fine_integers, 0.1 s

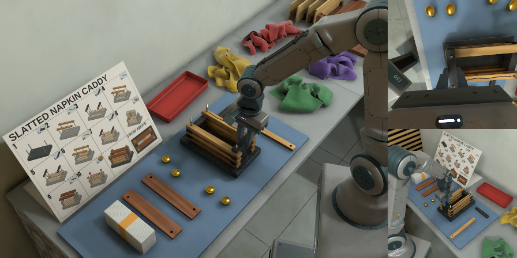R 414 -112 127, 1 1 -100, 91 -42 1, 19. Base. Camera 350 760 1091, 17 -66 -73, -97 -24 0
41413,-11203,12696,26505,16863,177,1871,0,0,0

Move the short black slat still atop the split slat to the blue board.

41432,-11086,16506,26508,16854,178,0,-1,-2,0
